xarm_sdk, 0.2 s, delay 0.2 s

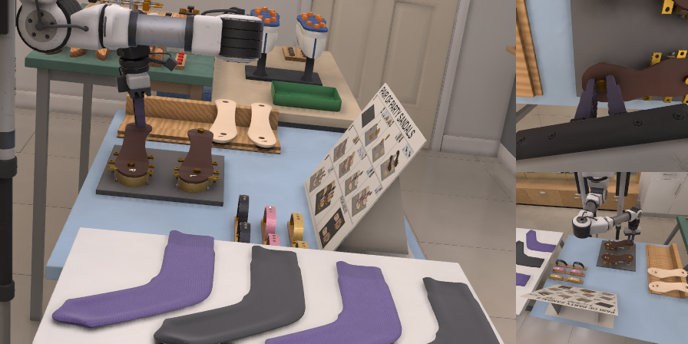R 404 266 99, 15 4 -99, 25 -97 0, 15. Base. Camera 543 -1630 687, 7 94 -34, 99 -4 12
arm.set_servo_cartesian([403.7, 266.3, 98.5, -179.8, -9.2, 14.5])
arm.set_gripper_position(113)
base.move(0.0, 0.0, 0.0)

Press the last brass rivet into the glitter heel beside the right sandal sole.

arm.set_servo_cartesian([403.6, 266.5, 91.3, -179.8, -9.2, 14.5])
arm.set_gripper_position(51)
base.move(-0.1, 0.1, 0.0)
